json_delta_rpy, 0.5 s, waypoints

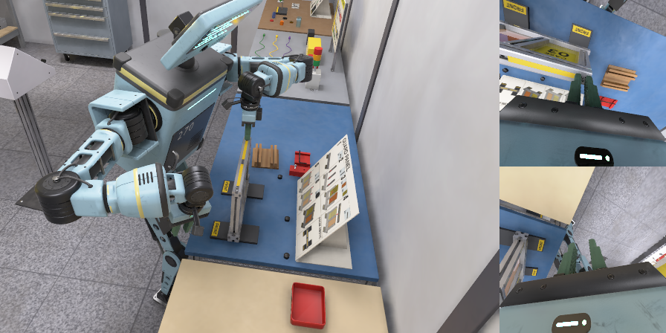R 318 -384 229, -30 0 -95, -47 -87 14, 24. L 275 98 257, 0 0 -100, -42 91 0, 8. Base. Camera 775 -950 1043, -33 71 -63, 88 46 6

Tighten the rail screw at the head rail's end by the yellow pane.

{"right": {"position": {"x": 0.1, "y": -0.1, "z": -0.1}}, "left": {"position": {"x": 0.1, "y": -0.1, "z": 0.0}, "rotation": {"roll": 0.0, "pitch": 0.0, "yaw": -15.2}, "grip": 0.00}, "base": {"forward": -0.1, "left": 0.2, "turn_left": 0.0}}
